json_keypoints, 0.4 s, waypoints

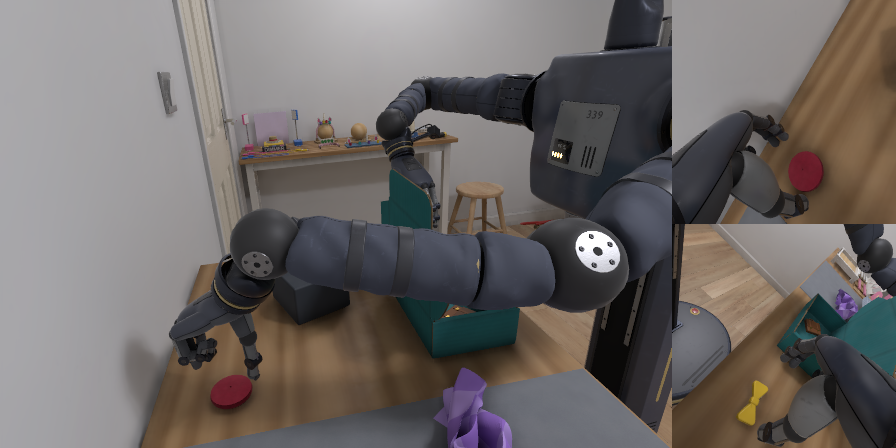R 327 -197 93, 0 1 -100, -10 99 1, 81, tips 15 -1 124, 24 94 125, 7 95 125, -10 40 66, -21 39 59. L 752 128 57, 0 0 -100, -82 57 0, 71, tips 15 -4 124, 23 -90 125, 6 -90 125, -10 -40 66, -21 -39 60. Base. Camera 674 576 413, -18 -91 -37, -97 22 -7
{"right": {"points": [327.3, -197.9, 213.1, 332.0, -247.3, 92.8, 321.8, -147.0, 93.5], "thumb": [15.1, -1.4, 124.2], "index": [23.5, 94.4, 125.3], "middle": [6.8, 94.5, 125.0], "ring": [-9.8, 40.2, 66.1], "little": [-21.4, 38.7, 59.4]}, "left": {"points": [752.0, 128.1, 177.2, 714.6, 154.1, 57.2, 789.1, 101.8, 57.2], "thumb": [15.2, -3.9, 124.5], "index": [23.5, -89.9, 125.5], "middle": [6.0, -89.9, 125.3], "ring": [-9.7, -39.9, 66.3], "little": [-21.2, -39.3, 59.8]}, "base": [0.0, 0.0, 0.000]}

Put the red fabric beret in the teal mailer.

{"right": {"points": [327.5, -197.7, 213.0, 332.1, -247.5, 92.8, 322.0, -147.1, 93.1], "thumb": [15.2, -1.4, 124.2], "index": [23.5, 94.6, 125.3], "middle": [6.8, 94.7, 125.0], "ring": [-9.9, 40.2, 65.7], "little": [-21.2, 38.8, 59.4]}, "left": {"points": [752.2, 128.0, 168.5, 714.8, 154.1, 48.5, 789.6, 101.6, 48.6], "thumb": [15.3, -3.6, 124.5], "index": [23.4, -90.0, 125.5], "middle": [6.1, -90.0, 125.3], "ring": [-9.8, -39.9, 66.3], "little": [-20.9, -39.4, 59.8]}}
